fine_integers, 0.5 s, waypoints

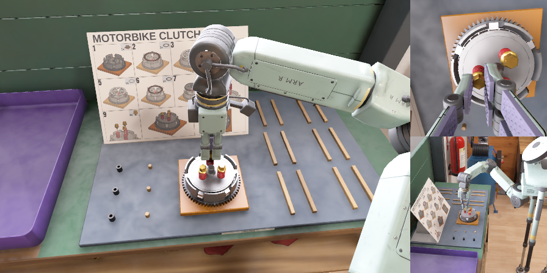R 633 127 120, 0 0 -100, -100 8 0, 13. Camera 225 178 590, 69 -7 -72, -9 -100 0
63310,12707,12011,-21316,23021,16,1300

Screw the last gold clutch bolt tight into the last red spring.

63309,12717,11908,-24082,20150,51,2799
